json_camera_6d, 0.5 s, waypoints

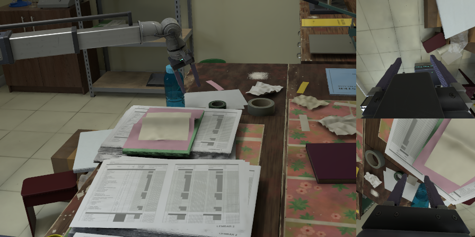R 46 -116 1610, 30 76 58, -91 41 -7, 48. L -914 -306 2189, 6 90 42, 97 4 -24, 80. Camera 744, -7 -90 -42
{"right": {"position": [0.046, -0.116, 1.610], "rotation": [0.293, 0.501, -0.815, -0.908, 0.412, -0.074], "gripper": 0.048}, "left": {"position": [-0.914, -0.306, 2.189], "rotation": [0.234, -0.426, 0.874, 0.970, 0.043, -0.238], "gripper": 0.080}}

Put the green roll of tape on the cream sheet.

{"right": {"position": [0.092, -0.149, 1.651], "rotation": [-0.224, 0.705, -0.673, -0.892, 0.129, 0.433], "gripper": 0.048}, "left": {"position": [-0.914, -0.305, 2.189], "rotation": [0.234, -0.426, 0.874, 0.970, 0.042, -0.239], "gripper": 0.080}}
